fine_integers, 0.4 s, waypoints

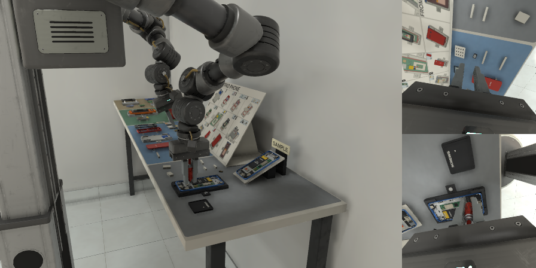R 304 19 45, 1 0 -100, -100 -7 -1, 15. L 338 348 133, 35 5 -94, -94 1 -35, 22. Base. Camera 106 -773 430, 27 92 -29, 96 -28 0
30433,1898,4475,-22982,21347,-96,1474,33837,34755,13313,-20050,20081,-3036,2213,0,0,0

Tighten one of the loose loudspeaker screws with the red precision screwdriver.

29397,2145,4410,-30222,8531,-89,41,33813,34801,13269,-20051,20084,-3038,2213,0,0,3
